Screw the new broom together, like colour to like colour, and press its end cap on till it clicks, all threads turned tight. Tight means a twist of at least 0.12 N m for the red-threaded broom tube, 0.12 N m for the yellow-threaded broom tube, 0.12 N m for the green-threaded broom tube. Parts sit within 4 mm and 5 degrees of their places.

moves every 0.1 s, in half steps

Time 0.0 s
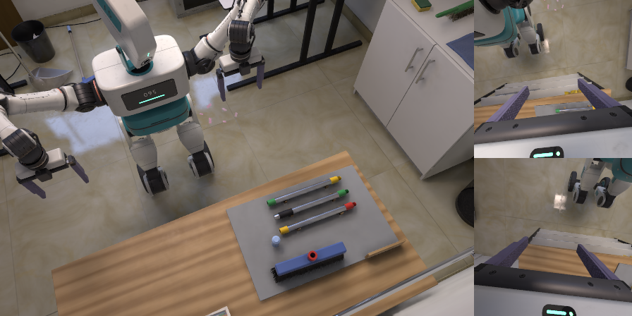C561 R356762368500600500592500540128e304718417 L500748453500600500592500539128e509705524

hold
R500496500 L500496500
R500488500e500488500 L500488500e500488500
R500474500e500474500 L500476500e500474500
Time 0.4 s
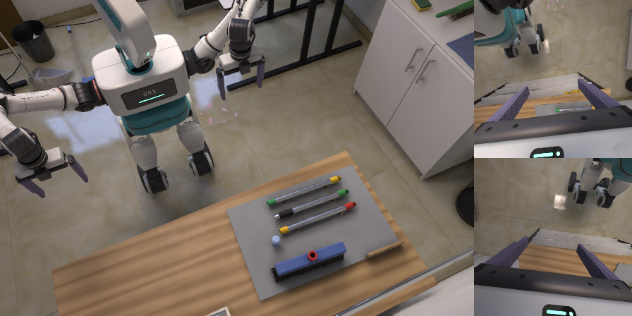C561 R356760368500600500592500540128e305717417 L500746453500600500592500539128e509704524

R500464500e500464500 L500464500e500464500
R500454500e503458500 L500454500e498458499
R500448500e503456500 L500448500e497456497
R500454500e502458501 L500454500e498458499
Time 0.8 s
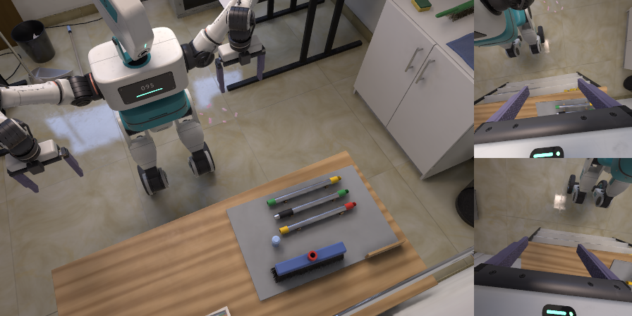C561 R356750368500600500592500540128e305708417 L500736453500600500592500539128e509695524

R500462500e500460500 L500460500e500460500
R500462500e500460500 L500462500e500460500
R500464500e498462499 L500464500e502460501
R500460500e500460500 L500460500e500458500
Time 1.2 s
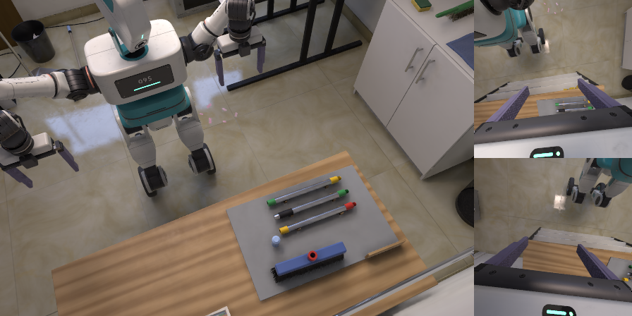C561 R356741368500600500592500540128e305699417 L500727453500600500592500539128e509686523

R500460500e500460500 L500460500e500460500
R500462500e500460500 L500462500e500462500
R500462500e500462500 L500462500e502462501
R500460500e500460500 L500460500e500460500
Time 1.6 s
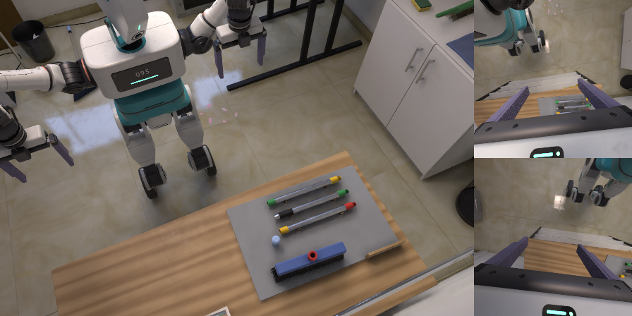C561 R356732368500600500592500540128e305690417 L500718453500600500592500539128e509677524

R500460500e500460500 L500460500e500460500
R500462500e500460500 L500462500e500460500
R500462500e500460500 L500462500e500460500
R500466500e497462500 L500466500e502462501
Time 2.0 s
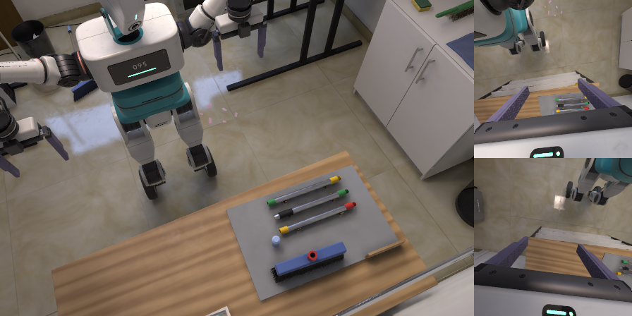C561 R356723368500600500592500540128e305681417 L500709453500600500592500539128e509668524

R500476500e496470499 L500476500e506470502
Re496484499 Le504484501
hold
hold
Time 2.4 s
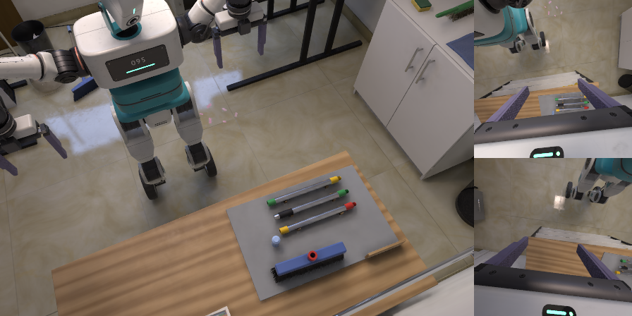C561 R356721368500600500592500540128e304677417 L500707453500600500592500539128e509664524

hold
hold
R500498500
B500500503
B500500510
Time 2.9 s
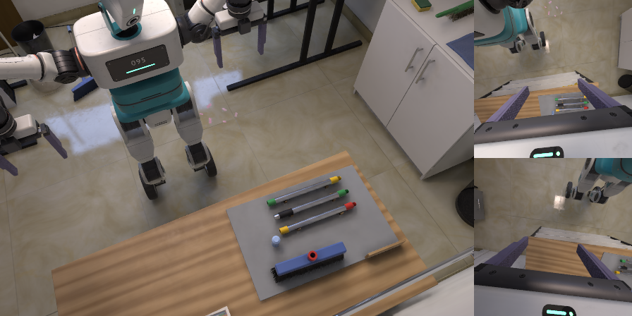C561 R357721367500600500592500540128e305677417 L500707454500600500592500540128e509664524

B500500518
B500500526
L502500501 B500500534
R503500500 B500500541
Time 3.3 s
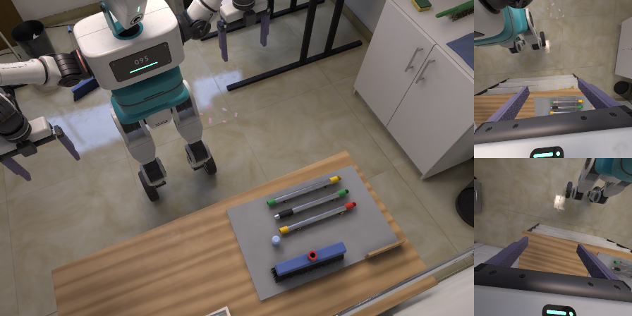C561 R369721364500600500588500548128e311677410 L504707463500600500588500548128e507664533

B500500548
B500500554
B500500560
L500498503 B500500566
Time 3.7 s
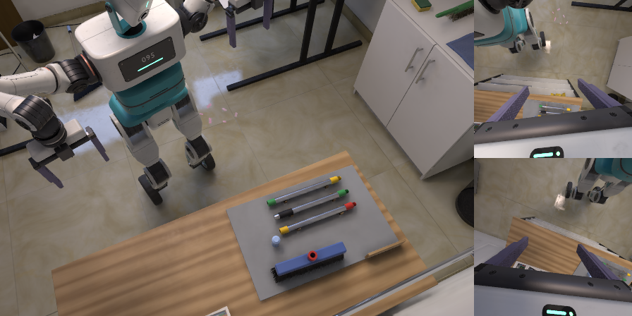C561 R393721361500600500578500563128e327677396 L508707482500600500578500562128e500664550

B500500570
B500500574
B500500577
R503500500 B500500579
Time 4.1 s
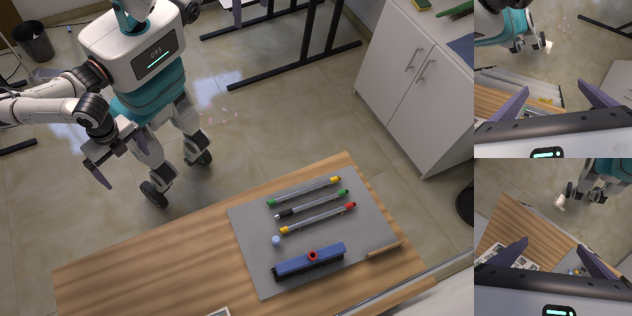C561 R424721363500600500561500579128e352677383 L509707508500600500562500579128e485664572

L500500500 B500500580
R500498500 B500500581
B500500581
B500500580
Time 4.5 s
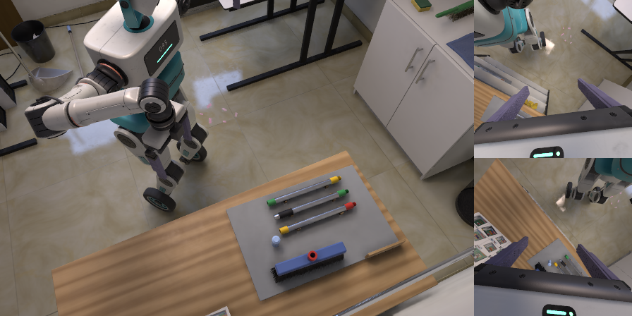C561 R457721374499600500540500592128e382677375 L503707535500600500540500592128e464664591

B500500578
B500500576
B500500572
B500500568
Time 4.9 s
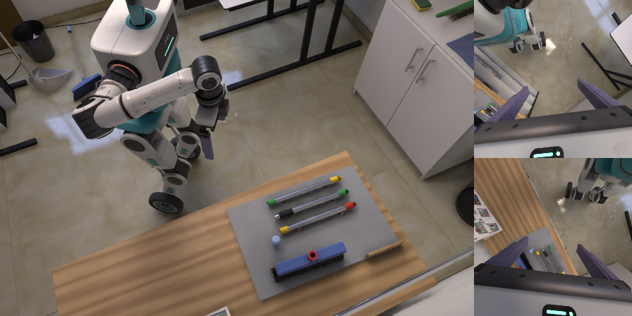C561 R484721390499600500518500598128e411677374 L492707558500600500518500598128e441664603

B500500563
B500500558
B500500551
R498500499 L501500498 B500500545
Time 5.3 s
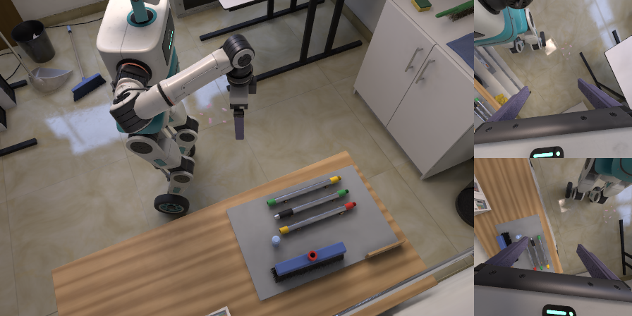C561 R501721407500600500501500600128e434677378 L480707573500600500501500600128e421664609

B500500538
B500500530
B500500522
R498500499 B500500514
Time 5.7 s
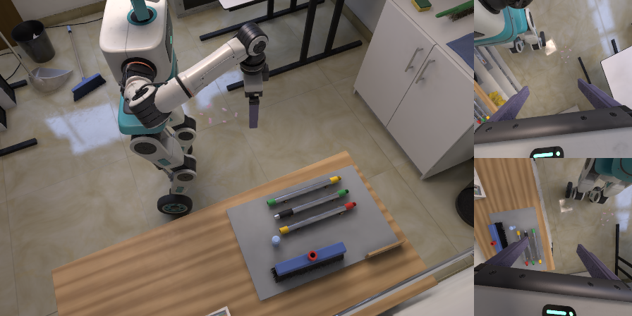C561 R508721415500600500493500600128e445677382 L474707579500600500493500600128e410664611

L501500498 B500500507
R500500497 B501500498
B504500489
B509500480
